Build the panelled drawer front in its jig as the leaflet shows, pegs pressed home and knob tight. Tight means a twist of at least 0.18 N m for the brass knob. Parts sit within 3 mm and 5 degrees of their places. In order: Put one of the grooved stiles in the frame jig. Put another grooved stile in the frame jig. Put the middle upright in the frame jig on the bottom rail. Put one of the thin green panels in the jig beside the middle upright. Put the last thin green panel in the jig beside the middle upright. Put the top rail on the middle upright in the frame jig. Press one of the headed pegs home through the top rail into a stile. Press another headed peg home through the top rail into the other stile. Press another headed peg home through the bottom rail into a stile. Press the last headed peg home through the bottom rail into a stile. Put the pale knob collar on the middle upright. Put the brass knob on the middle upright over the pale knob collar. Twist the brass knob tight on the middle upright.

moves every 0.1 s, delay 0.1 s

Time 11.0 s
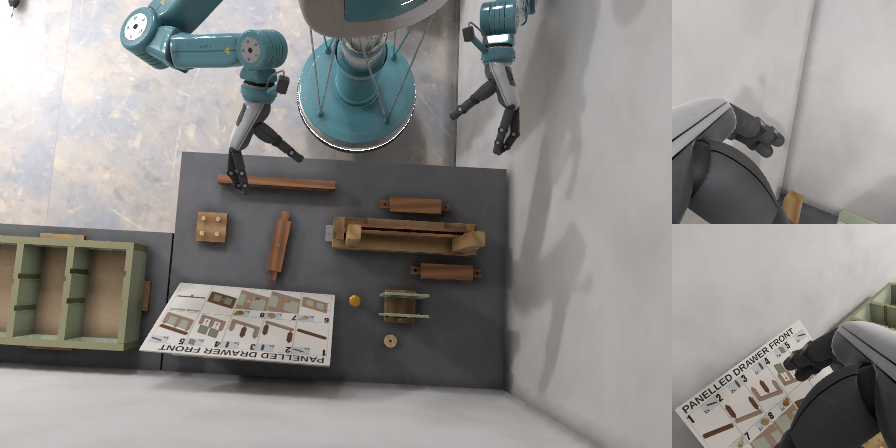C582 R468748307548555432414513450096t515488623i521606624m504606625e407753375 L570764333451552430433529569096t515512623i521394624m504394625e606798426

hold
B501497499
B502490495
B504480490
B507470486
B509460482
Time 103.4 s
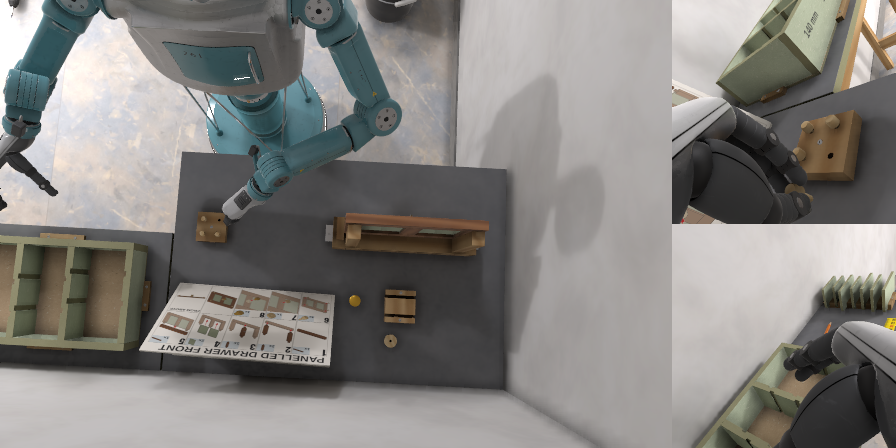C582 R341770297526555421403513478096t515488623i521606624m504606625e321800368 L445848303481596479573528562005t516464624i524445625m506443625e533807366

L561497511484495512500
L561494510484495511500
L560491509483495509500
L559490507483494508500
L559489507483493508500
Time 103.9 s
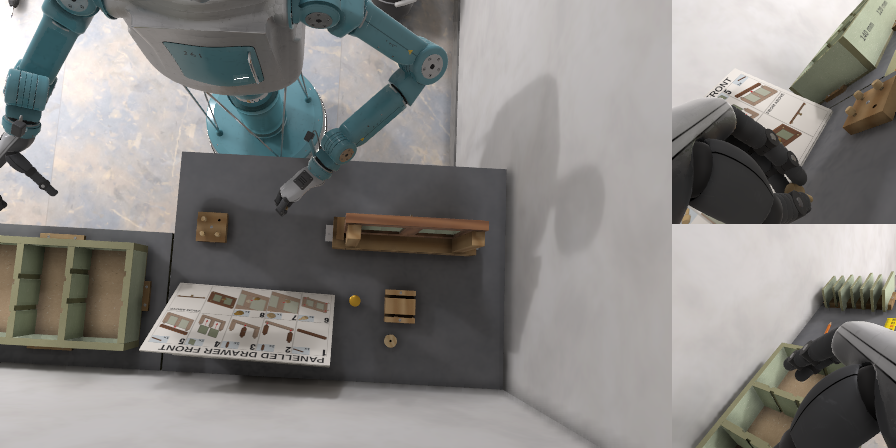C582 R341770297526555421403513477096t515488623i521606624m504606625e321800368 L472844306468583453561556556005t516464624i524445625m506443625e552798395

L559488506483493507500
L559487506483493507500
L559486505483492507500
L559485504483492506500
L558484504483492506500
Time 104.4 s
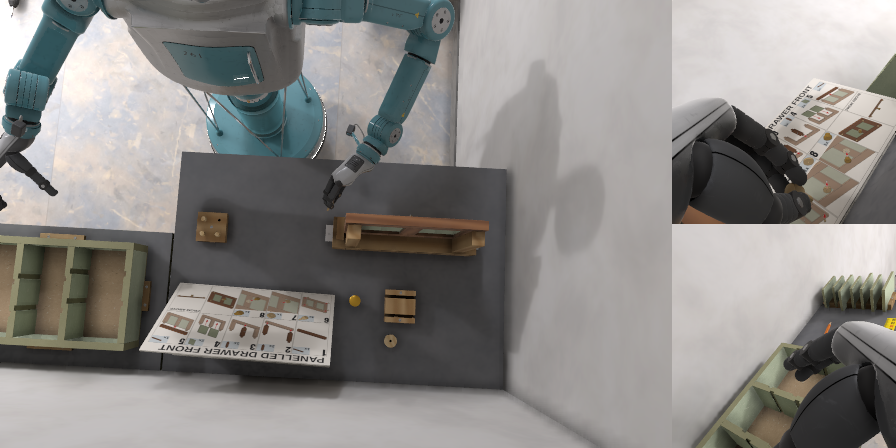C582 R341770297526555421403513478096t515488623i521606624m504606625e321800368 L502835308465560428546578543005t516464624i524445625m506443625e551795414

L558484504484492506500
L558483504484491506500
L557482504485491506500
L557482503486491506500t499492498
L556481502486491505500
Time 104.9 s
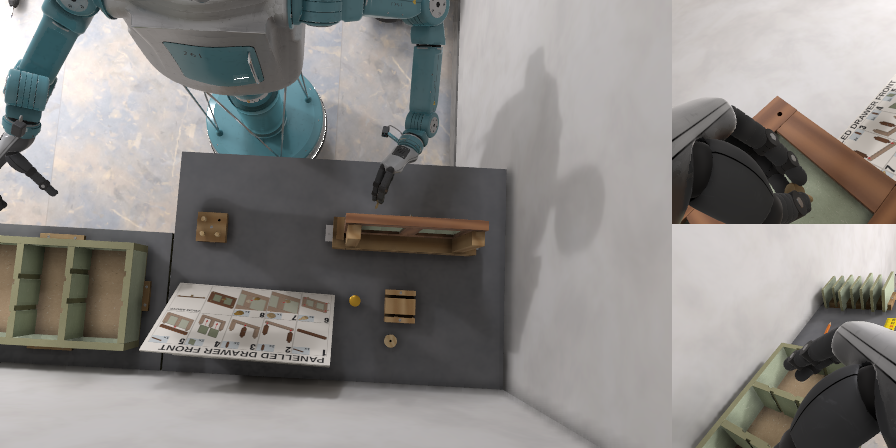C582 R341770297526555421403513478096t515488623i521606624m504606625e321800368 L535823310473532409531592523005t516464624i524445625m506443625e549797418

L556479502487491505500
L555478502488491505500
L555477501489491504500
L554477499490490504500
L553477497490490504500
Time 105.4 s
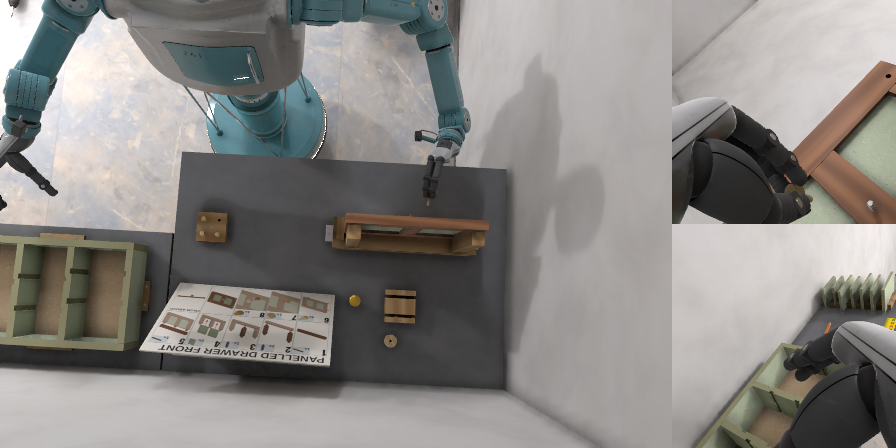C582 R341770297526555421403513478096t515488623i521606624m504606625e321800368 L564811310485510402522597507005t515464624i523445625m506443625e549798413

L547479492491492504500
L539482486492493503500
L523489482496495502500
L508496482
L501500488
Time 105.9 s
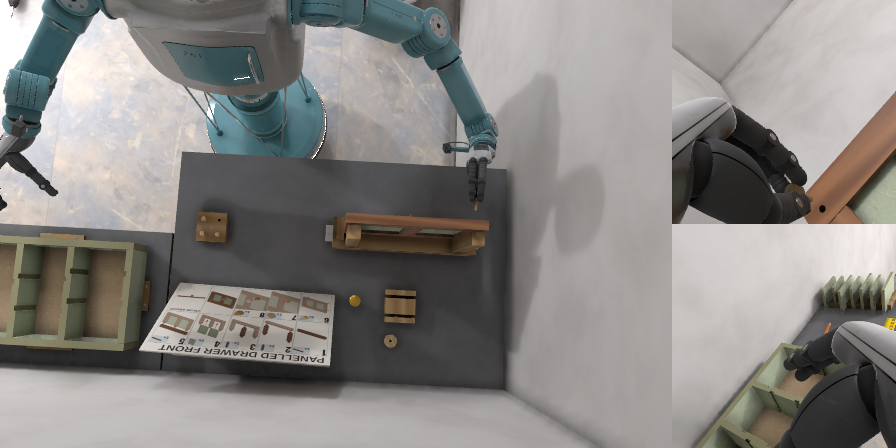C582 R341770297526555421403513478096t515488623i521606624m504606625e321800368 L580803304494499400517599498005t515464624i523445625m506443625e550800400

hold
hold
L500500500
L500500500499499500500
L498500498499497500500
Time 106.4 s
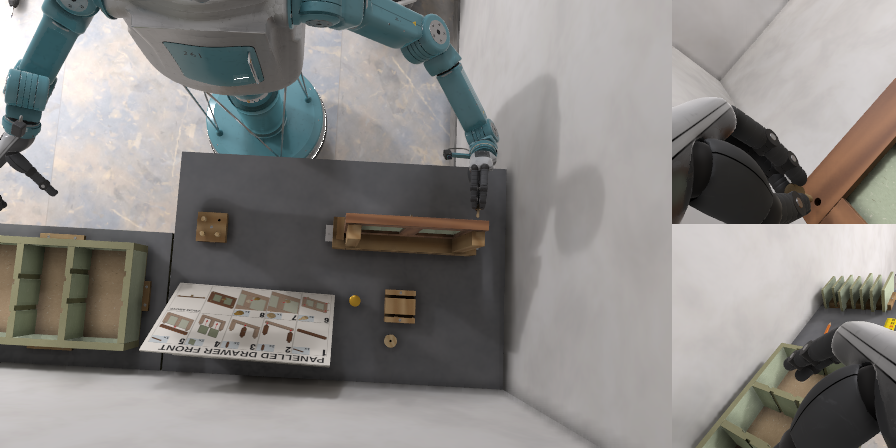C582 R341770297526555421403513478096t515488623i521606624m504606625e321800368 L580803302496498400517598498005t515464624i523445625m506443625e550800399

L497501497499495500500
L497501496499495500500
L499500496
L499500495500499500500
L499501494
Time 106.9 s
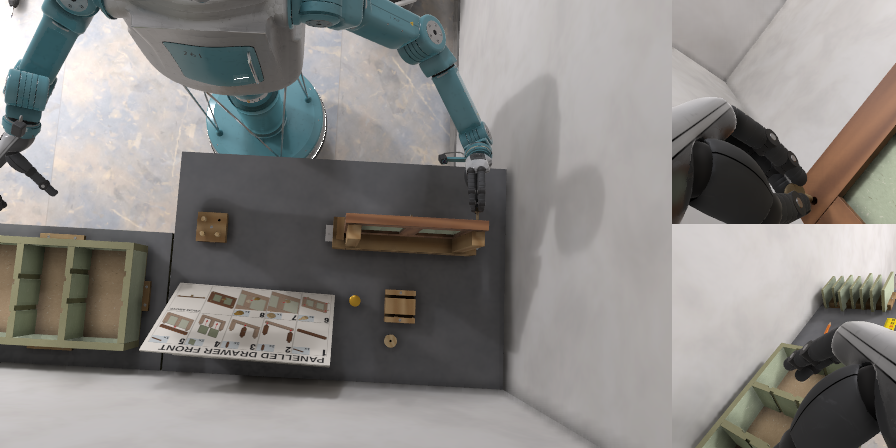C582 R341770297526555421403513478096t515488623i521606624m504606625e321800368 L580803299502498400517598498005t515464624i523445625m506443625e548802399

L499500494
L500500495
L500500495
L500500494
L500500493
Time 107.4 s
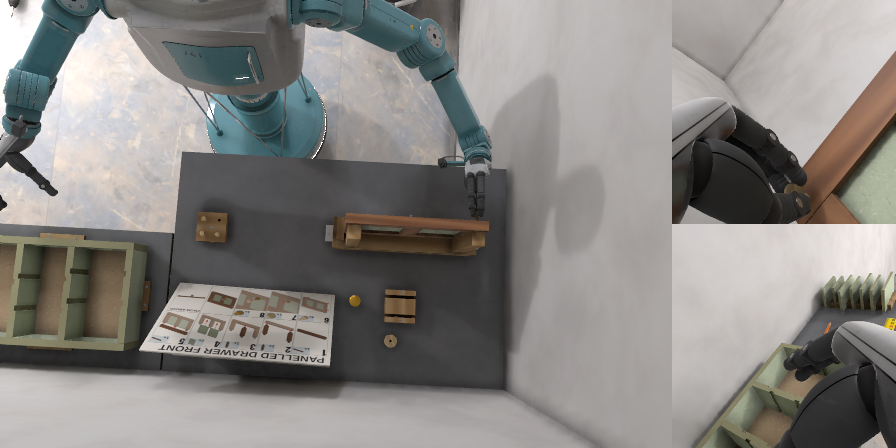C582 R341770297526555421403513478096t515488623i521606624m504606625e321800368 L579803297502498400517598498005t515464624i523445625m506443625e548802397

L500500493
L500500493
L500500493
hold
hold
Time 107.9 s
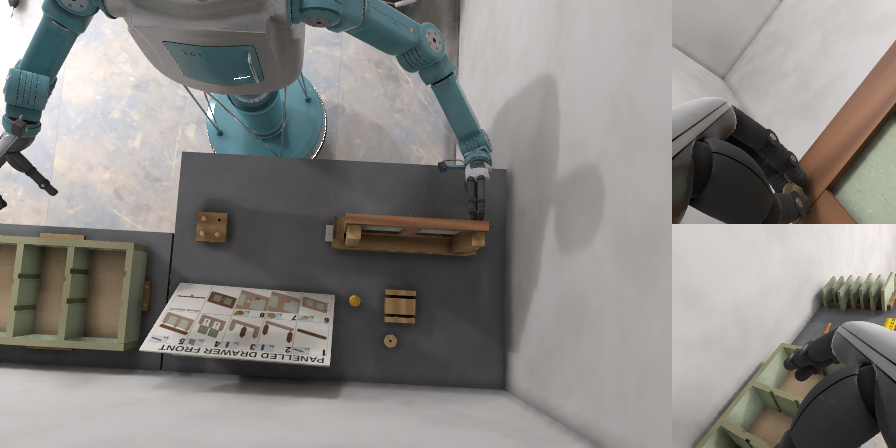C582 R341770297526555421403513478096t515488623i521606624m504606625e321800368 L580803295502497400517598498005t515464624i523446625m506443625e548803394

L500500500
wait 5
Lt501495498i500502499m500503499
Lt500499500i500501500m500501500
Lt500501500i500499500m500499500
Lt500501500i500498500m500498500
Lt500502500i500497500m500498500
Lt500502500i500497500m500498500
